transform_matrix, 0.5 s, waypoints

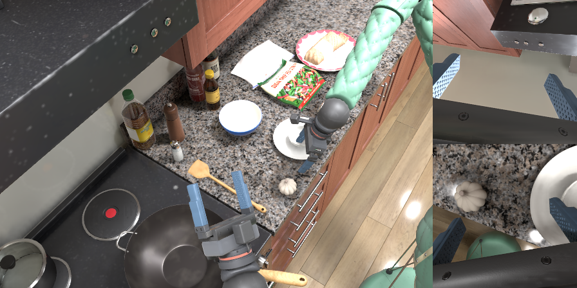R 574 -147 107, 35 8 -93, 24 -97 1, 109. L 684 286 549, 43 -69 58, 43 72 54, 110. Camera 504 674 1212, 25 -57 -79, -95 -30 -8
right matrix: 0.905 0.241 0.351 0.574 0.228 -0.970 0.081 -0.147 0.360 0.007 -0.933 0.107; gripper: 0.109
left matrix: 0.790 0.433 0.434 0.684 -0.015 0.721 -0.692 0.286 -0.613 0.540 0.577 0.549; gripper: 0.110

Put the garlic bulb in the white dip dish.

right matrix: 0.887 0.309 0.343 0.586 0.288 -0.951 0.113 -0.074 0.361 -0.001 -0.932 0.084
left matrix: 0.790 0.433 0.434 0.685 -0.015 0.721 -0.693 0.287 -0.613 0.541 0.576 0.548
